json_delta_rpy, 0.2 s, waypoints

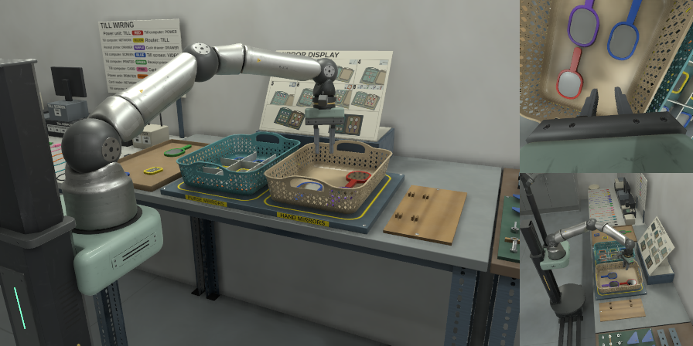R 628 -284 93, -15 -7 -99, -41 91 0, 30. Base. Camera -582 -751 479, 82 47 -33, 48 -87 -4

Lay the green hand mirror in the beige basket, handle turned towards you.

{"arm": {"position": {"x": 9.7, "y": 49.7, "z": 11.0}, "rotation": {"roll": -0.3, "pitch": 1.1, "yaw": 12.5}}}
